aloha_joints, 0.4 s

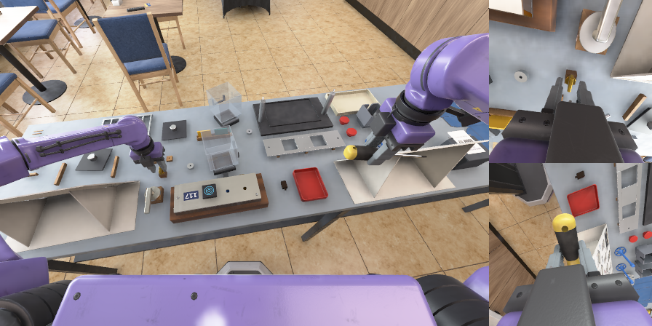R joints 132 78 70 126 -25 -128 4, 381 -300 318, 0 -1 -100, 100 1 0, 31. L joints 104 58 52 98 -65 -74 -114, 499 326 59, 0 0 -100, -16 99 0, 30. Torso joints 841. Base. Head 0 57. Camera 120 0 683, 54 0 -84, 0 -100 0
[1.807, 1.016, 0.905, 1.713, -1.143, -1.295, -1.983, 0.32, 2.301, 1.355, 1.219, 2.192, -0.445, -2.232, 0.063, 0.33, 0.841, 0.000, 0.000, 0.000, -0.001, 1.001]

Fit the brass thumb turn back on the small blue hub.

[1.780, 1.002, 0.898, 1.695, -1.164, -1.256, -1.995, 0.32, 2.301, 1.354, 1.219, 2.192, -0.444, -2.232, 0.063, 0.00, 0.841, 0.000, 0.000, 0.000, 0.000, 0.999]
